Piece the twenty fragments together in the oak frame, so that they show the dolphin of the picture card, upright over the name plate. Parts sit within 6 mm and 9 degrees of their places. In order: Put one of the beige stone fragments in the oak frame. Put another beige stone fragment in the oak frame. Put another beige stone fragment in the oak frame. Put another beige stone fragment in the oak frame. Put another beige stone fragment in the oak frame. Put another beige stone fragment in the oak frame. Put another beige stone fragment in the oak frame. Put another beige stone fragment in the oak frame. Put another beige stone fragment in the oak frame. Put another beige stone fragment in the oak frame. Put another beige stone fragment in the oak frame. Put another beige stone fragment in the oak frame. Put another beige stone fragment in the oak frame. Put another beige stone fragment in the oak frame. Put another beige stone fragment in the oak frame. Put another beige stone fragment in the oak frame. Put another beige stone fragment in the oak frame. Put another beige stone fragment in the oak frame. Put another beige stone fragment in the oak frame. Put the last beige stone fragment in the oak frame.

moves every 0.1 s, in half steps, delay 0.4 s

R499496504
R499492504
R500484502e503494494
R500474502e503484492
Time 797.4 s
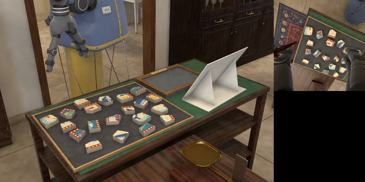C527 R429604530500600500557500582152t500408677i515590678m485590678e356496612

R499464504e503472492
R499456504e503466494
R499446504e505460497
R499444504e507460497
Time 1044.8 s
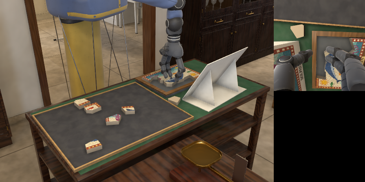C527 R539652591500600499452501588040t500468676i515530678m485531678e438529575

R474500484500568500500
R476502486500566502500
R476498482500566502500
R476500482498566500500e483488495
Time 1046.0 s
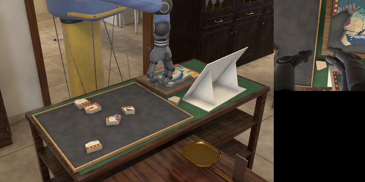C527 R523654578500600500585500553040t500468676i515531678m485531678e421532572

R514498476500566500500e514510502
R517498478498566500500e526492502
R521498481498566500500e528484504
R524498486500566500500
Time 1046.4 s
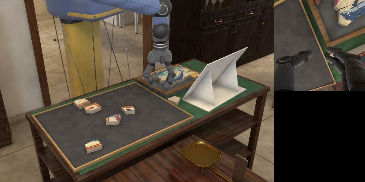C527 R523654571500600500600500504040t500468676i515531678m485531678e421536572

R524496486500564500500e534486505
R522498487498558500500e532488505
R520494491498550500500
R513498496498538500500
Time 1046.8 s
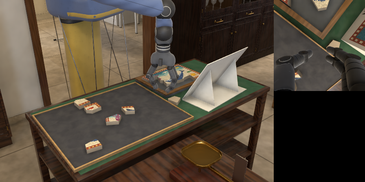C527 R527655566500600501589500455040t500468676i515531678m485531678e426534573

R511496496498526500500
R506496499500518500500
R504496503500510500500
hold
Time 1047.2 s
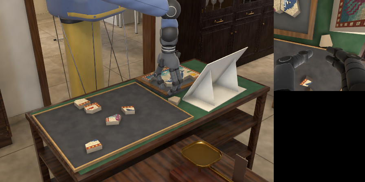C527 R532655563500600501563501422040t500468676i515531678m485531678e431533573

hold
hold
R496496501500492500500t500501500i500499500m500499500
R493494503500482500500t500504499i500497499m500497499
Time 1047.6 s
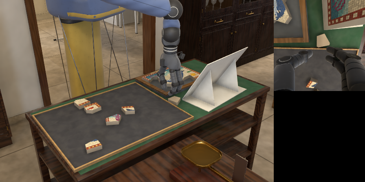C527 R533655562500600501554501416040t500468676i515531678m485531678e432533574

R489494504500470498500t500501500i500498500m500498500
R485494506500458500500i500499500m500499500e494492499
R479494507500446500500i500501500m500501500e490486497
R479492507500438500500i500501500e488486496
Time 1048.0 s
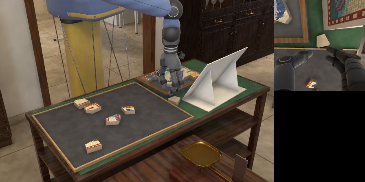C527 R533655562500600501557501418040t500468676i515531678m485531678e431533573

R477496507500436500500e488488498
R479494507500436500500
R477496507500436500500
R477496507500434500500
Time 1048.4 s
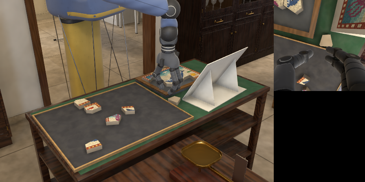C527 R529654563500600500582500443037t500469676i515529678m485529678e428530573

R477496507500434500500
R476496509500436500500e488486498
R476496509500436500500
R476498509500434500500
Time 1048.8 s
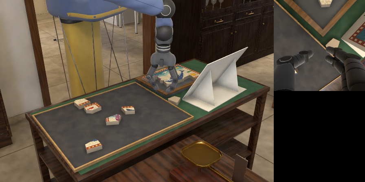C527 R524654564500600500599500488038t500469676i515530678m485530678e424527572

R476500509500434502500
R477496507500436502500e492486501
R479494507500436500500
R476494509500436500500
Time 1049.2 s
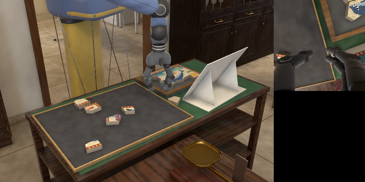C527 R519654565500600500593500537038t500469676i515530678m485530678e420524572

R478494509500434500500
R478498511502434500500e490492498
R478498511502436502500e490490498
R480498511500436500500e494486501
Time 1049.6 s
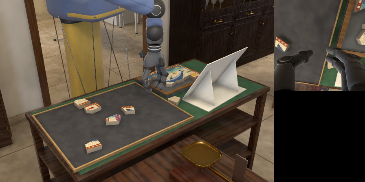C527 R515654566500600500564500577038t500469676i515530678m485530678e416521572

R494498513500434500500e500498500
R510494512500434500500e506516499
R519498509500436500500e520514501
R521500505500436500500e524506502
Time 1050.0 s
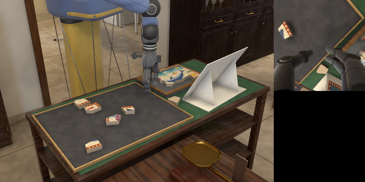C527 R510654568500600500519500598038t500469676i515530678m485530678e413518572

R524494504500436500500e526494502
R522496503500436500500e532488505
R522496503498434500500e528496504
R522494503498434500500e514518500
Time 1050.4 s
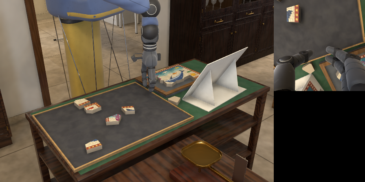C527 R512654570500600500470500595038t500469676i515530678m485530678e416519572

R522494503500436500500
R520500501500436500500
R524498502500436500500
R524496504500434500500
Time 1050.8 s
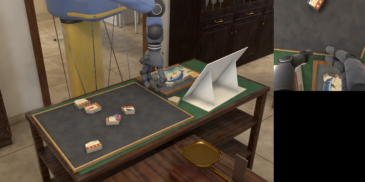C527 R517654570500600499428500569038t500469676i515530678m485530678e421518573

R522496503500434500500e520506503
R520496503500434498500e518512503
R520496501500436498500e518508503
R522496501500436500500e531496507
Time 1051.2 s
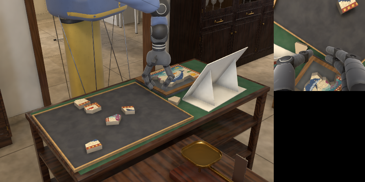C527 R523654569500600500404500527038t500469676i515530678m485530678e427517574

R522498501500436500500
R524498502500436500500e527502506
R520496503500442500500e518516503
R516498502500450500500e516514502
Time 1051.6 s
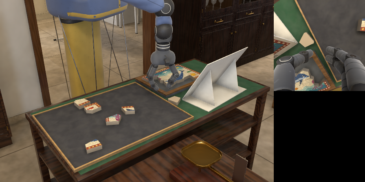C527 R527654569500600500402500478038t500469676i515530678m485530678e432517574

R512500502500460498500
R510500502498470498500
R506498501498482500500
R504498503500490500500
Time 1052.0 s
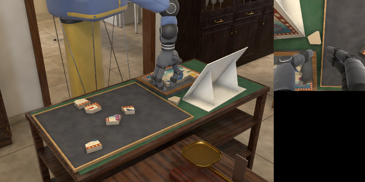C527 R532654569500600500422500437038t500469676i515530678m485530678e436518575

hold
hold
hold
R506504499t500501500i500499500
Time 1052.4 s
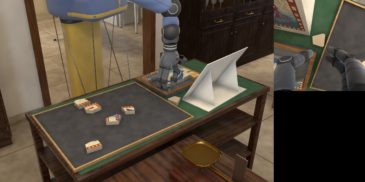C527 R534655569500600500437500423038t500469676i515530678m485530678e438517576

R513512494t500505499i500496499m500497499
R520520489t500501500i500499500m500499500
R524522486t500505499i500496499m500496499
R522522487t500500501i500500501m500500501
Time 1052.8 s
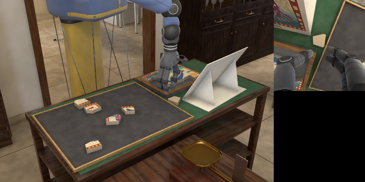C527 R535655568501600500437501422038t500469676i515530678m485530678e438518576

R515522492t500504499i500497500m500497500
R507520497t500497501i500501501m500500501
R500516500
R500510502
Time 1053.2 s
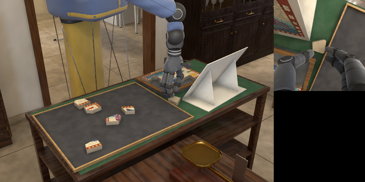C527 R539661565500600501437501422031t500473676i515527677m485527677e444521577

R499504504
R499500504
hold
Rt500504500i500495500m500496500
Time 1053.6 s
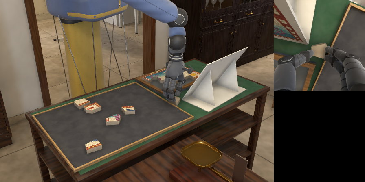C527 R540665564500600500437501422033t500471677i515527678m485527678e446524577

Rt500505500m500495500
Rt500505500i500499500m500495500
R500498502t500506500m500495500
Rt500506500m500494500
Rt500502500m500499500
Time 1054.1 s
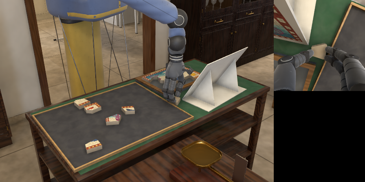C527 R540666564501600500437501422030t500473677i515526679m485525678e446524577

Rt500505498i500495499m500495498
Rt500509496i500492498m500492497
Rt500512495i500490497m500489496
hold
hold
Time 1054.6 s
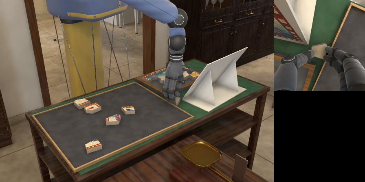C527 R540665564500600500437501422025t500476677i515525678m485524679e446524577

R500482502
R498462500
R493446493
R484442483500502500500
R475450464500506500500
R465464448500508502500
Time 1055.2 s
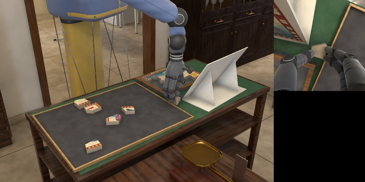C527 R540662564501600500437501422025t500476677i515525678m485523678e445522577

R456480431500510502500
R450492419500512500500e461526488
R443502412500514500500
R441506412500514500500
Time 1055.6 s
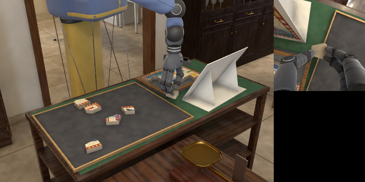C527 R535652556501600500434500424025t500476677i515525678m485523678e438517576

R449508421498510500500
R457510435498508502500
R467512450498508502500
R475512462498506500500
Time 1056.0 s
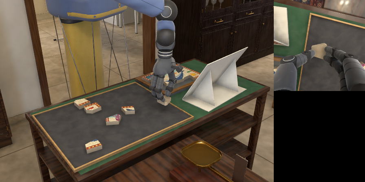C527 R523653538501600501427501431025t500476677i515525678m485523678e429521573

R482510475498504500500
R488506488
R494500497
hold
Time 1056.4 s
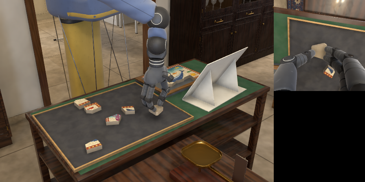C527 R515656525500600501424501435025t500476677i515525678m485523678e427524573

hold
hold
R499498504
R499502504500502500500
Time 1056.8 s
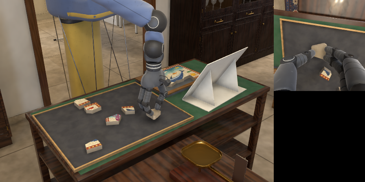C527 R513658523500600500423500436025t500476677i515525678m485523678e426525573

R501504504
R502506502
R500506502
R497506504
R497506504
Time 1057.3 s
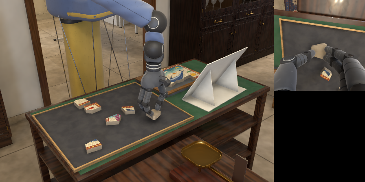C527 R513659523500600500423500437025t500476677i515525678m485523678e427525573

R500506502
R500506502
R499504504
R499504504
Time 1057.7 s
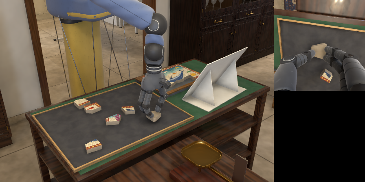C527 R513661523500600500423500437025t500476677i515525678m485523678e427527573

hold
hold
Rt500509497i500493498m500492498
Rt500502499i500498499m500498499
